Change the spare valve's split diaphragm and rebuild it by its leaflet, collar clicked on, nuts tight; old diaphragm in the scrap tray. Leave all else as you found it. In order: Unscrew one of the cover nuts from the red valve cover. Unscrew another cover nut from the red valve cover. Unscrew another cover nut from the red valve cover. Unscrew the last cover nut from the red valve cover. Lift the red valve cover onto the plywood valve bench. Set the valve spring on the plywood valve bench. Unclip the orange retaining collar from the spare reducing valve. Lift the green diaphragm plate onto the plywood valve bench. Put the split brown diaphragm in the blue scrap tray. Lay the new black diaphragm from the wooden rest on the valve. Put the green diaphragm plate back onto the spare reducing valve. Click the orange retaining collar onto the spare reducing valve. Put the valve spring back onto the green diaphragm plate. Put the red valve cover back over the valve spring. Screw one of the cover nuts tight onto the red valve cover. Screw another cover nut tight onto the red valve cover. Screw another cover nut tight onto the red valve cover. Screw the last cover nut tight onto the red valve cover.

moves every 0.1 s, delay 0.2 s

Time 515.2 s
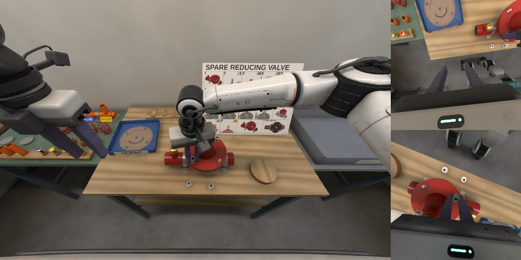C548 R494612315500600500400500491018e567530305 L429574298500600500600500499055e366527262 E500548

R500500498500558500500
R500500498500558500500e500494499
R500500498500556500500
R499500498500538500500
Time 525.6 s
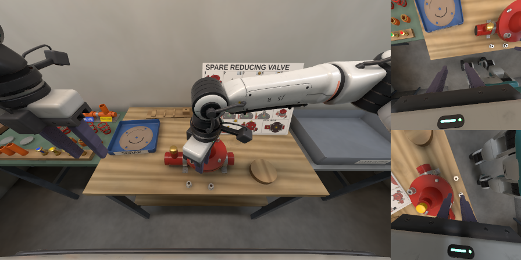C548 R503602303500600501458501409027e578526302 L429573298500600500600500499055e366527262 E500548

R515507493500445500500e513502495
R511510495500446499500
R507513497500446499500
R505517497500446500500
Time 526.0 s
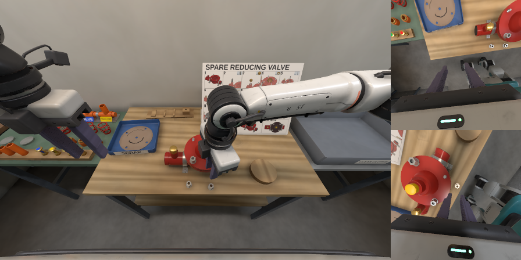C548 R510604299499600500539500408027e585528300 L429573298500600500600500499055e366527262 E500548

R503519499500447500500
R501522500500454500500
R499527501500465500500
R500532502500479500500
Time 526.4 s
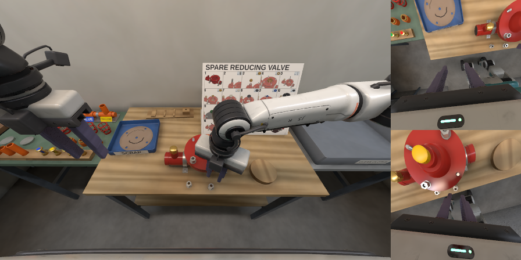C548 R512611298500600500594500465027e587532299 L429574298500600500600500499055e366527262 E500548

R500536502500490500500e495517501
R500531502e495514501
R500521501e496508501
R500511500e499506500
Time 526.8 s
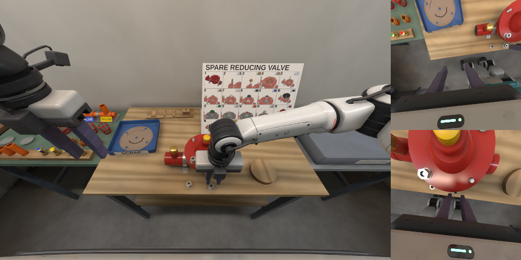C548 R512625299500600500600500500027e585540300 L429574298500600500600500499055e366527262 E500548

hold
hold
hold
R500503500500500500504
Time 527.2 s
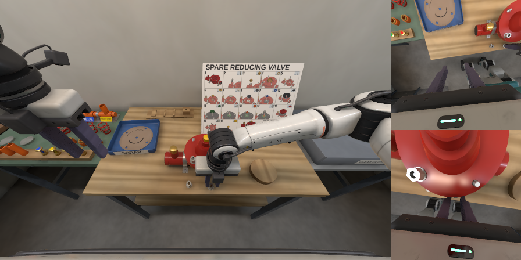C548 R512631299500600500600500500027e585542300 L429573298500600500600500499055e366527262 E500548

R500508501
R499514500
R499517500
R500515500
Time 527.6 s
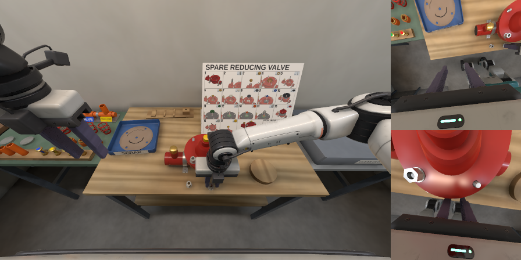C548 R512633299500600500600500500027e584543300 L429574298500600500600500499055e366527262 E500548

R500510501
R500505500
hold
hold
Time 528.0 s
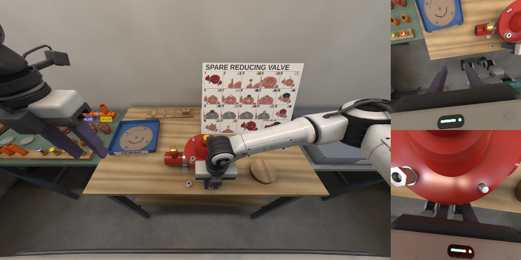C548 R512639299500600500600500500031e583547300 L429574298500600500600500499055e366527262 E500548

hold
R500500500500500500469
hold
hold
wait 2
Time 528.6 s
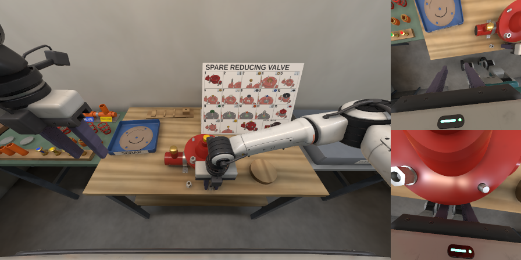C548 R512639299500600500600500500021e583547300 L429574298500600500600500499055e366527262 E500548

hold
R500499500
R500492500
R500482500
R500469499
R500458499
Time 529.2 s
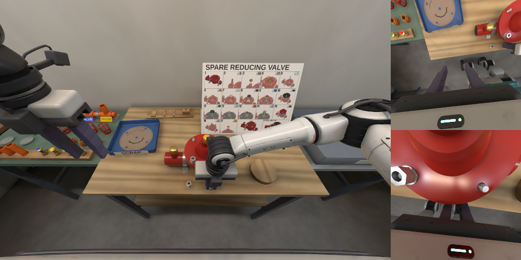C548 R512637299500600500600500500018e584546300 L429574298500600500600500499055e366527262 E500548

R500451499
R501450500500498499500
R503457504500491499500
R505467510499482500500
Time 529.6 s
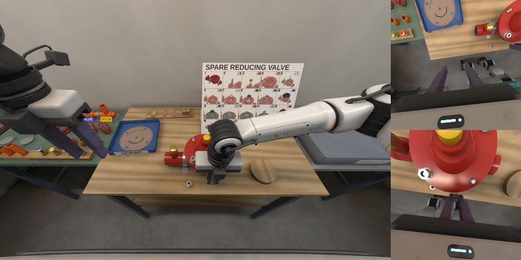C548 R512623299500600500600500500018e586537300 L429574298500600500600500499055e366527262 E500548

R508479518499468500500
R510489523500457500500e507494496
R511497525500453500500e508497496
R511501524501455500500e505500497
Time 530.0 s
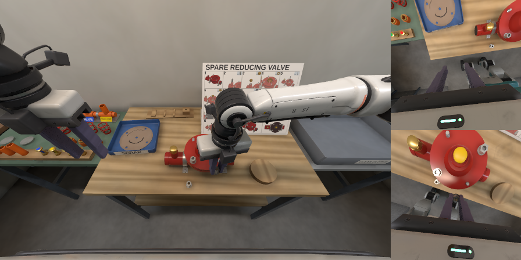C548 R514605303500600500596500528018e589529298 L429574298500600500600500499055e366527262 E500548

R508506519501465500500
R505510512501477500500
R503513506500488500500
R501512502
